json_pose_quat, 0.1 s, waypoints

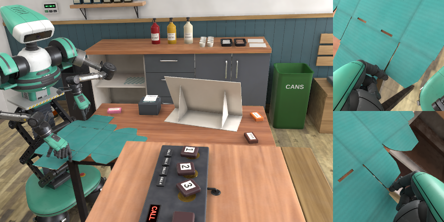R 527 -296 19, -19 -8 -98, 89 41 -21, 68, tips 15 -12 123, 16 98 126, 6 43 74, -10 40 66, -21 39 60. L 268 75 29, -44 15 -89, -88 11 45, 68, tips 15 12 123, 17 -98 126, 6 -44 74, -10 -40 66, -21 -39 60. Base. Camera 1643 -1019 814, -51 75 -43, 84 54 -5
{"right": {"position": [0.527, -0.296, 0.019], "rotation": [0.059, -0.537, -0.837, 0.086], "gripper": 0.068, "thumb": [0.015, -0.012, 0.123], "index": [0.016, 0.098, 0.126], "middle": [0.006, 0.043, 0.074], "ring": [-0.010, 0.040, 0.066], "little": [-0.021, 0.039, 0.060]}, "left": {"position": [0.268, 0.075, 0.029], "rotation": [0.118, 0.634, -0.736, -0.207], "gripper": 0.068, "thumb": [0.015, 0.012, 0.123], "index": [0.017, -0.098, 0.126], "middle": [0.006, -0.044, 0.074], "ring": [-0.010, -0.040, 0.066], "little": [-0.021, -0.039, 0.060]}, "base": [0.000, 0.000, 0.000]}

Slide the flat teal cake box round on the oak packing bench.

{"right": {"position": [0.542, -0.284, 0.018], "rotation": [0.060, -0.534, -0.839, 0.086], "gripper": 0.072, "index": [0.015, 0.106, 0.124]}, "left": {"position": [0.263, 0.068, 0.030], "rotation": [0.114, 0.631, -0.739, -0.207], "gripper": 0.072, "index": [0.015, -0.106, 0.124], "middle": [0.006, -0.043, 0.075], "little": [-0.022, -0.039, 0.060]}, "base": [0.001, 0.000, 0.000]}
